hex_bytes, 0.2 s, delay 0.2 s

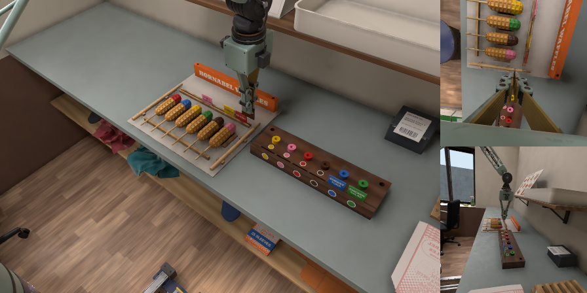R 44 693 804, -1 100 1, 65 0 76, 1. Camera 1622, -5 74 67, 100 7 0

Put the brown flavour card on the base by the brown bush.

5B77B37F0800800800FFF
